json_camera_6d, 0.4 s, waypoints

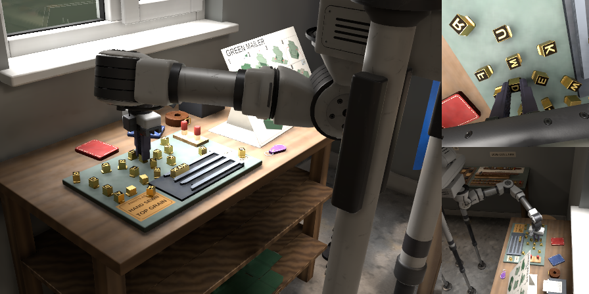R -204 16 1273, -3 90 43, 66 35 -67, 17. Base. Camera 618, 3 -90 -44
{"arm": {"position": [-0.204, 0.016, 1.273], "rotation": [0.753, -0.264, 0.603, 0.657, 0.348, -0.669], "gripper": 0.017}, "base": [0.000, 0.000, 0.000]}

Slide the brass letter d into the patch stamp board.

{"arm": {"position": [-0.187, 0.005, 1.239], "rotation": [0.730, -0.280, 0.624, 0.683, 0.333, -0.650], "gripper": 0.000}, "base": [0.000, 0.000, 0.000]}
